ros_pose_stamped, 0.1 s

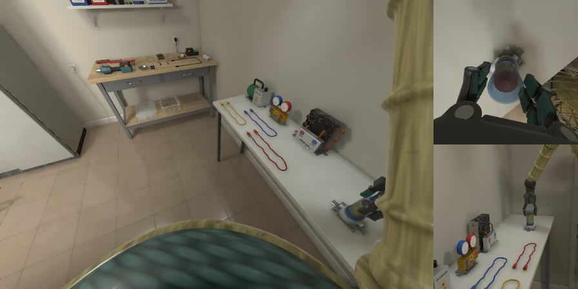R 467 -469 974, 1 -1 -100, -90 43 -1, 68. Camera 128 19 1506, 67 17 -72, 25 -97 0
pose: {position: {x: 0.4669, y: -0.4690, z: 0.9735}, orientation: {x: -0.533, y: 0.846, z: -0.005, w: 0.003}}
gripper: {position: 0.0677}

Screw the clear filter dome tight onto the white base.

pose: {position: {x: 0.4670, y: -0.4694, z: 0.9742}, orientation: {x: -0.709, y: 0.705, z: -0.003, w: 0.000}}
